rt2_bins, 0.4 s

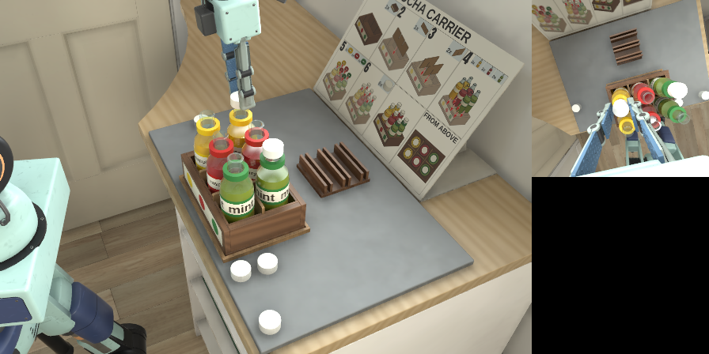R 410 221 217, 9 3 -100, 31 -95 0, 32. Base. Camera 355 -557 738, 9 73 -68, 99 -12 0

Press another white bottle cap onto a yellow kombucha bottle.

0 129 128 121 128 128 128 219 128 128 128
